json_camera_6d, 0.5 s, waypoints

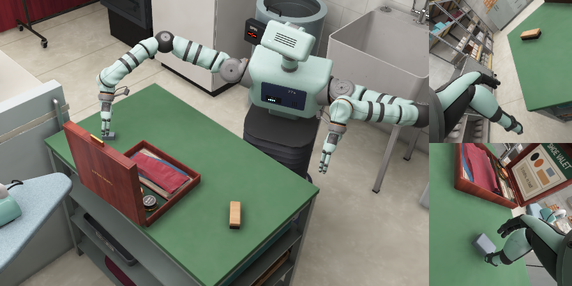R -438 -59 1901, -16 74 66, 2 67 -74, 48, tips 12 9 105, 18 69 105, 3 69 106. L 398 65 1686, -3 74 68, 34 -63 70, 81, tips 13 11 103, 18 -89 104, 3 -90 105. Base. Camera 2100, 4 -74 -67
{"right": {"position": [-0.438, -0.059, 1.901], "rotation": [0.987, 0.103, 0.123, 0.023, 0.669, -0.743], "gripper": 0.048, "thumb": [0.012, 0.009, 0.105], "index": [0.018, 0.069, 0.105], "middle": [0.003, 0.069, 0.106]}, "left": {"position": [0.398, 0.065, 1.686], "rotation": [-0.940, -0.253, 0.229, 0.340, -0.627, 0.701], "gripper": 0.081, "thumb": [0.013, 0.011, 0.103], "index": [0.018, -0.089, 0.104], "middle": [0.003, -0.090, 0.105]}, "base": [0.000, 0.000, 0.000]}

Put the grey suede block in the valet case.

{"right": {"position": [-0.436, -0.036, 1.923], "rotation": [0.987, 0.102, 0.123, 0.024, 0.669, -0.743], "gripper": 0.038, "thumb": [0.012, 0.013, 0.105], "index": [0.018, 0.066, 0.105], "middle": [0.003, 0.066, 0.105]}, "left": {"position": [0.398, 0.066, 1.686], "rotation": [-0.940, -0.254, 0.229, 0.340, -0.628, 0.700], "gripper": 0.080, "thumb": [0.013, 0.010, 0.103], "index": [0.018, -0.089, 0.104], "middle": [0.003, -0.090, 0.105]}, "base": [0.000, 0.000, 0.000]}
